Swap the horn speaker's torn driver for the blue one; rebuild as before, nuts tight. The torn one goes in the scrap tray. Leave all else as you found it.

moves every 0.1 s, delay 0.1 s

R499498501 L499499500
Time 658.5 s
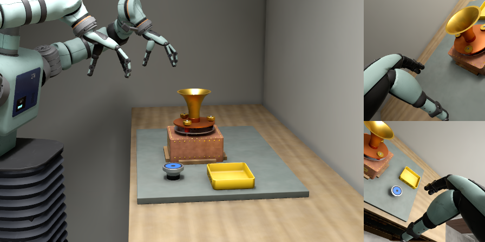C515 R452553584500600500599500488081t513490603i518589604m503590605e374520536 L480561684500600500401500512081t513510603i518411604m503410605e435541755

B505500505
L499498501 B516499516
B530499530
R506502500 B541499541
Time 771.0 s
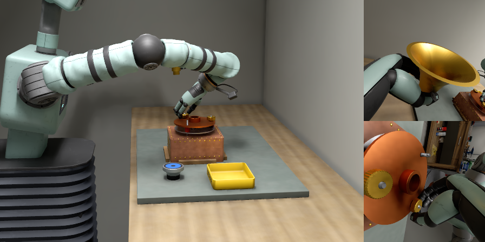C515 R500595649470575560420515441021t513520604i519556605m505552606e477540594 L492571744509531405400501490028t513482604i520441605m505440605e397586791

R501503499501499499500t505541480i498479493m499481489
Rt507542475i498477490m499480488
R501503499500499499500t508536478i498478491
Rt508535477
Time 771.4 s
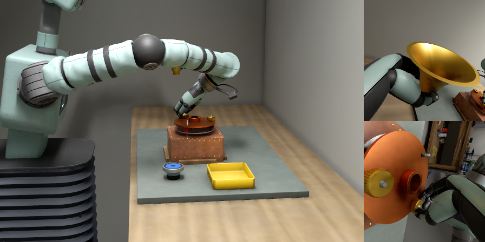C515 R500595649470574560421516441009t511530603i517555605m504549604e477540594 L493571744509531405400501490028t513482604i520441605m505440605e397586791

R501503499500498500500
R501503500500495500500
R501503500500491499500
R501503500500489499500
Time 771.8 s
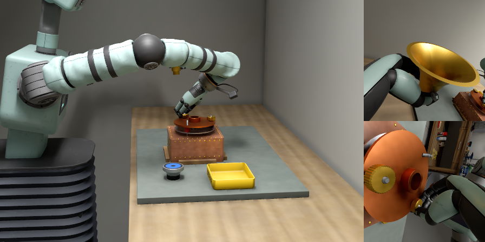C515 R500595649466574558426516435009t511531602i517555605m504549604e477540597 L493571744509531405400501490028t513482604i520441605m505440605e397586791

R502503499499489500500
R502503499499489500500
R502502499500490499500
R503502499500490499500
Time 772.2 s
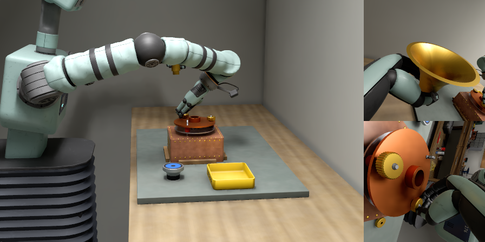C515 R500596650457574552437516424006t510532601i517555605m504547603e477540603 L492571744509531405400501490028t513482604i520441605m505440605e397586791

R503502498500489499500
R503502498500489499500
R503502498499489499500
R503502498499489499500t508535477i500472488m499480488
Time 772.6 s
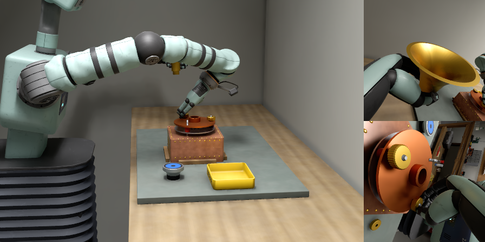C515 R500596650450574544449516415006t511533601i516556605m504546603e476539610 L492571744509531405400501490028t513482604i520441605m505440605e397586791

R503502498500489499500
R503503498500489500500
R503503498500489500500t507536476i499471488m499481487
R503503498499489499500
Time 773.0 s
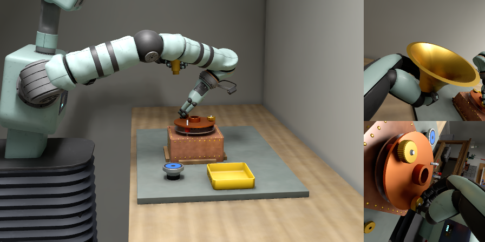C515 R500596650443574536463516408000t510535601i517555606m505541603e475539616 L492571744509531405400501490028t513482604i520441605m505440605e397586791

R505502498500489499500
R505503498500489499500t508535476i498470487m499486491
R505503498500489499500
R505503498500488499500
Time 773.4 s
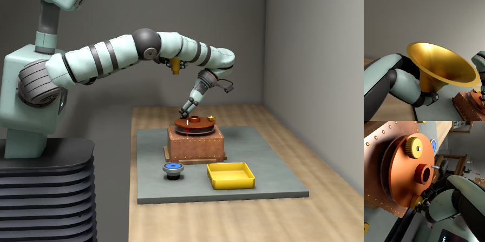C515 R500595650438574527477516404000t512536602i518556607m504537601e473538621 L492571744509531405400501490028t513482604i520441605m505440605e398586791

R505503498500489499500i498469486
R505503498500493499500
hold
hold
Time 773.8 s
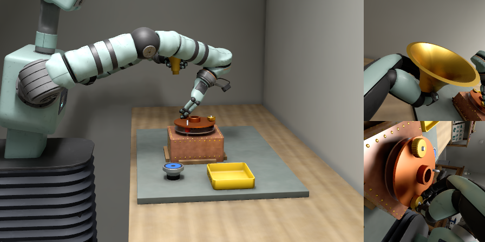C515 R500595650436574521486516402000t512536602i517556607m504537601e473538623 L492571744509531405400501490028t513482604i520441605m505440605e398586791

R505502498t507533478i498470487m499489492
R505500498t505527484i499474489m499492494
R505499498t504521489i500478491m500495496
R505498498t502514494i500481494m500498499
R505496497t501507498i500485496m500501501
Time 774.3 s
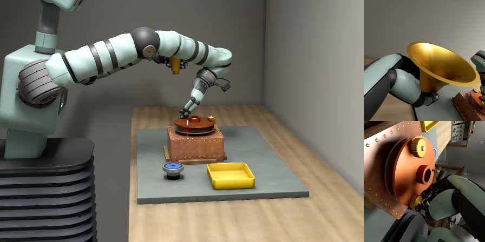C515 R499595650436574521486516402000t513536602i519557607m504537601e472538624 L492571744509531405400501490028t513482604i520441605m505440605e398586791

R506496498t500505498i499489497m500502501
R505496498t500503499i499496499m500500499
Rt501502499i499500500
Rt502501499i499500500m500500499
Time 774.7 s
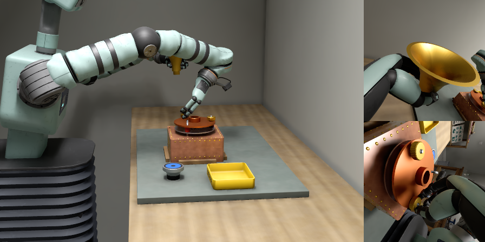C515 R501594650436574520487516402003t512533603i520559607m504538602e472537624 L493571744509531405400500490028t513482604i520441605m505440605e397586791

Rt501500499i500500499m499501500
Rt500498499i500501499m499502500
Rt499494500i500503499m499508501
R497499499t499487502i500507499m500517503
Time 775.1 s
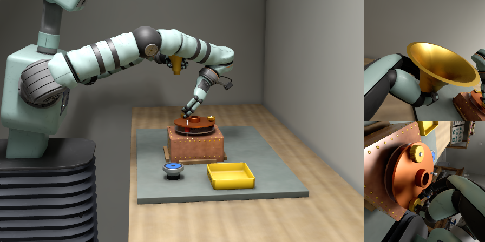C515 R502594650436574520488516402004t514533602i519560607m504540601e472537624 L493571744509531405400500490028t513482604i520441605m505440605e397586791

Rt499485502i500506499m501519503
Ri501501499m502515502
Rt500493501i501497499
Rm501504501
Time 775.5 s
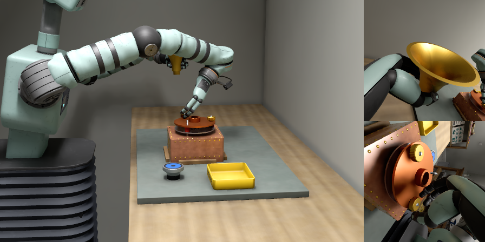C515 R501594650436574520488516402031t512519604i520565605m505560605e472537624 L493571744509531405400500490028t513482604i520441605m505440605e397586791

Ri500498500
hold
hold
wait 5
R497496497499509499500
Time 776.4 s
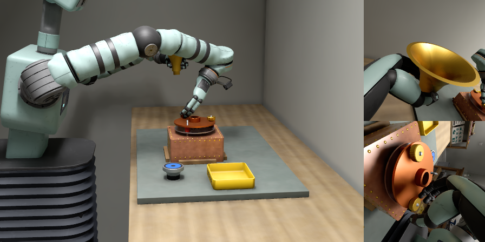C515 R501594650436574520488516402033t513516605i520562605m505562605e472537624 L493571744509531405400500490028t513482604i520441605m505440605e397586791

R497493497498519497500
R496495496496528496500
R495498495495536496500
R495498495495540497500
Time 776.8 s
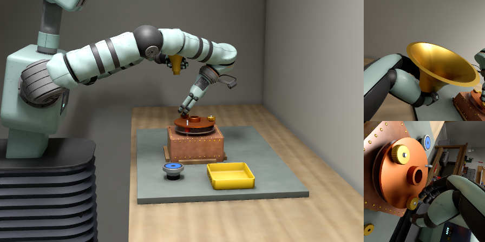C515 R501593650453579539450512414033t513516605i520562605m505562605e475536611 L493571744509531405400500490028t513482604i520441605m505440605e397586791

R495498496494541498500
R495498497493541499500
R495498498493538500500
R496498499496524500500
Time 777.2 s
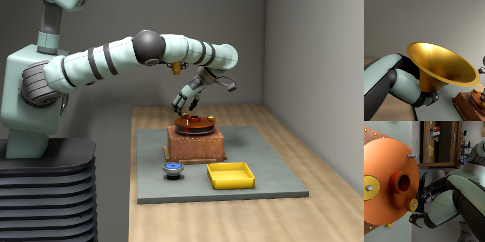C515 R501592649483585550410508456033t513516605i520562605m505562605e476538592 L493571744509531405400500490028t513482604i520441605m505440605e397586791

R497499499499509500500
hold
R499499499
hold
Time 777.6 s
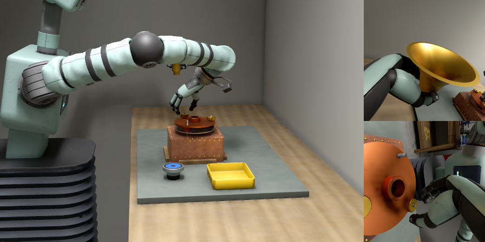C515 R501592649487585550407507464033t513516605i520562605m505562605e475538589 L493572744509531405400500490028t513482604i520441605m505440605e397586791

hold
R499503498
R499507498
R499509499
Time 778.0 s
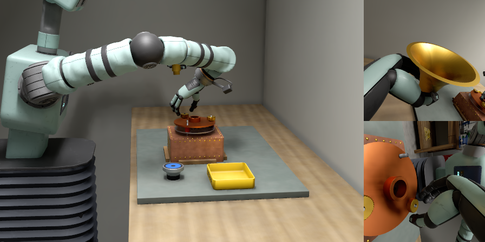C515 R501594649487585550407507464033t513516605i520562605m505562605e476539589 L493571744509531405400500490028t513482604i520441605m505440605e397586791

R499508499t500503500i500497500m500497500
Rt500506500i500495500m500495500
R499503499500499500500m500495500
Rt500505500i501496500m500495500
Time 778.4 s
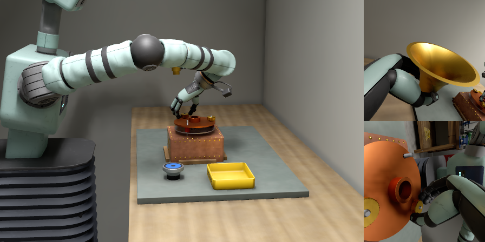C515 R500596649486585550407506463027t513520605i519560605m505558605e476540590 L492571744509531405400501490028t513482604i520441605m505440605e397586791

R501503500500499499500t500500499i501495500m500495500
Rm500495500
R500503499500499499500m500495500
Ri501495500m500499500
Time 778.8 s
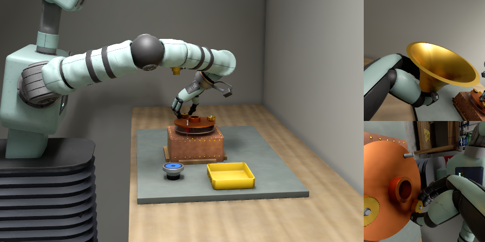C515 R500596649485586550408506462024t513519604i519557605m505553606e476540590 L492571744509531405400501490028t513482604i520441605m505440605e397586791

R501502500501499499500t500500501i501495500
R502502500501498499500i501495500m500501499
Ri501499500m500498499
Rt502518495i499491497m500490496
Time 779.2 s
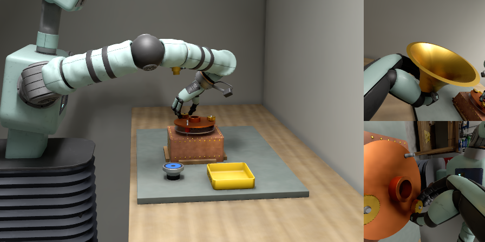C515 R500596649484585550408506460023t512519605i519555606m505554605e476540591 L493571744509531405400501490028t513482604i520441605m505440605e397586791

R500503499500499499500t504534485i498482493m499482491
Rt506543475i497476489m498477487
R501502499500498499500
R501502499501494499500i497476490m499478488
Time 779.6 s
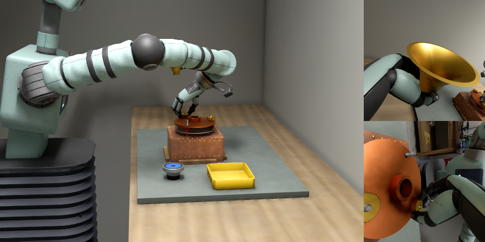C515 R500596649483586549409506459017t513523604i520554605m506551604e476540592 L493571744509531405400501490028t513482604i520441605m505440605e397586791

R501502498501491499500
R501502499500489499500t505542475
R501502500500489499500
R501502500500489499500i498475488
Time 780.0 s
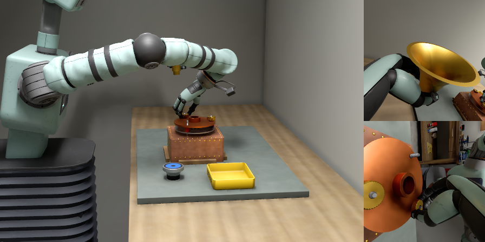C515 R501596649476585547416506445016t515524604i518555606m503550605e477540597 L493571744509531405400500490028t513482604i520441605m505440605e397586791

R500502499500489499500
R500502499500489499500t502540476
R501503499500489499500
R501503499500488499500
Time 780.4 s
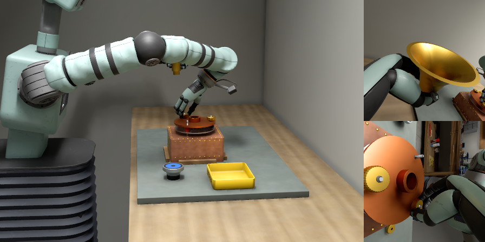C515 R501596649469585542426507433015t517525604i518555606m503549605e476539603 L493571744509531405400501490028t513482604i520441605m505440605e397586791

R501503499500488499500
R501503498500489500500t498539477i498472487
R501503498500488500500
R501503498500488499500t495538478
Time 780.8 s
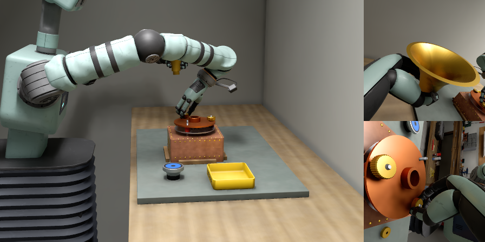C515 R501595650462585537439507421014t520526603i520556606m503548605e476538609 L492571744509531405400501490028t513482604i520441605m505440605e397586791

R501503498500488499500
R501503498500488499500
R501503498500487499500
R501503498500487499500t493538478m501481487
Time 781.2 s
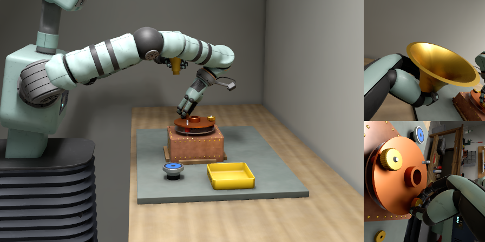C515 R501595650457585530452507412014t520525603i520556606m503548605e475537614 L493571744509531405400501490028t513482604i520441605m505440605e397586791

R501503498500488499500
R501503499500488499500
R501503499500488500500
R501504499500488500500t493538478i495473488m500479486
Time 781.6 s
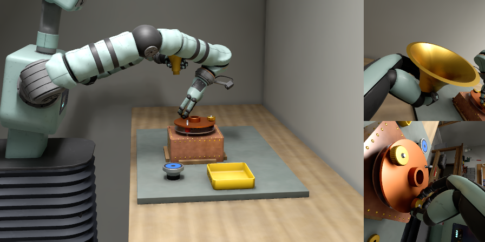C515 R501595649453585522468506406015t516524604i521554606m503549605e473536618 L493571744509531405400501490028t513482604i520441605m505440605e397586791

R500503500501488499500
R500503500501492499500t504541475i495477489m500479487
Rt510535478
R501503502m499481488
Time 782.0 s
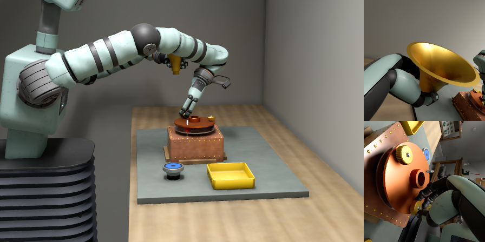C515 R501595648451585517478507403007t506529602i523549604m505548604e472535620 L492571743509531405400501490028t513482604i520441605m505440605e397586791

Ri493482491
Rt511535479
Rt510527487i494488495m500488493
Rt508506499i494503500m500503499
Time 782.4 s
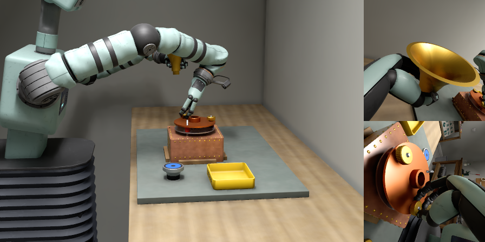C515 R501596648451585517478506403006t506529602i525548603m505548604e472535620 L492571744509531405400501490028t513482604i520441605m505440605e397586791

Rt507489503i496512502m500513502
Rt507485503i498512501m500514502
Rt508483503i499511501m500514502
Rt510483502i499511501m500506500
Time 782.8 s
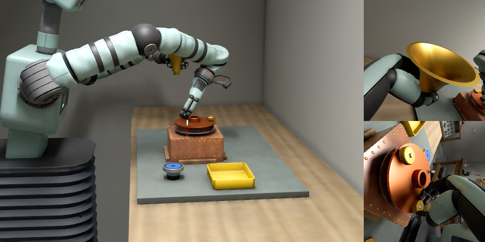C515 R502596650451585517478507403027t510520604i520557604m505562606e472535620 L493572744509531405400500490028t513482604i520441605m505440605e397586791

Rt505492500i499510501m500501500
Rt500500499i500511502m500498500
Rt498503500
Ri501510501
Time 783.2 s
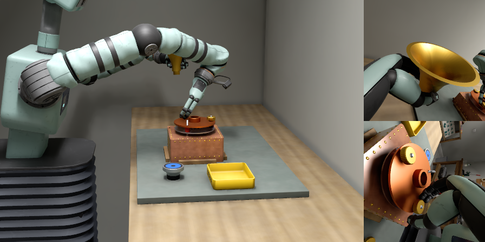C515 R501596650451585517479507403035t514514604i518561605m505563605e472535620 L493571744509531405400501490028t513482604i520441605m505440605e397586791

R498501498t499502500
Ri502509501
hold
Ri502507501
R498501498i502506501
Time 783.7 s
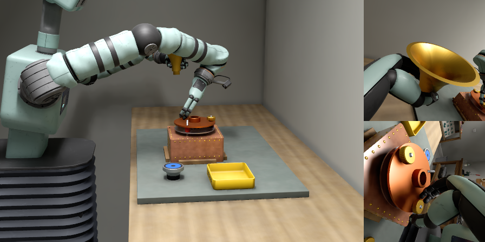C515 R501596649451585517478507403034t513516604i518564605m505562605e472535620 L493571744509531405400501490028t513482604i520441605m505440605e397586791

R498501498500500498500i503506501
R497501498496501489500i503505501
R495501499492501479500
R495501500491501474500i504505501
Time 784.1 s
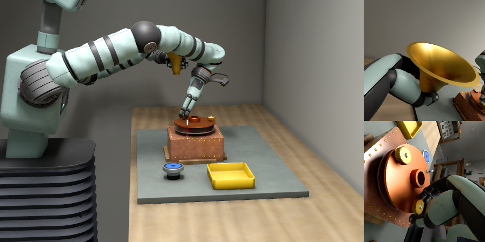C515 R501596649466593511478504402034t513516604i519564606m505562605e472531617 L493571744509531405400501490028t513482604i520441605m505440605e397586791

R495500500492501473500
R496500500493500478500i503503500
R497500500495504485500i502501500
R498499499497524492500
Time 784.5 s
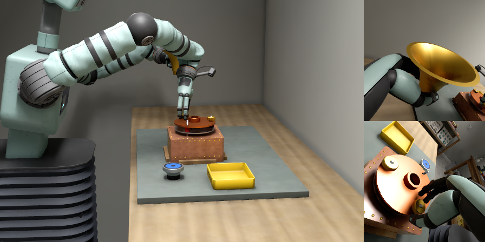C515 R501596649498600501476501403036t513516604i523567606m505562605e470527614 L493571744509531405400500490028t513482604i520441605m505440605e397586791

R498499498499544498500i498496499
R499499498500552500500i497495499
R499499499500554501500
R499499498501555501500
